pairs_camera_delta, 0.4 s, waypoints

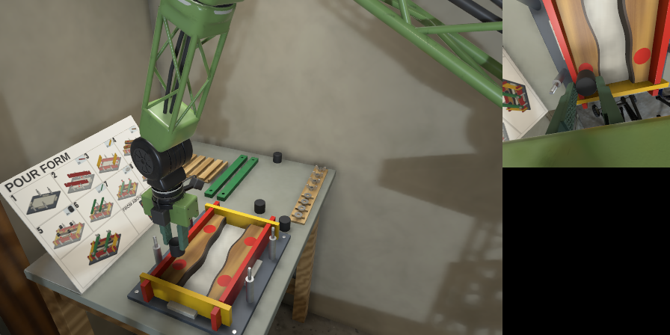R -171 177 787, 0 86 51, 92 20 -35, 32. Base. Camera 663, 0 -86 -51

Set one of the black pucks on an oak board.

position x=+0 y=+4 z=+2 rotation rx=+0.1 ry=+0.0 rz=+0.1 grip=-32 | base forward=+0 left=+0 turn_left=+0.0
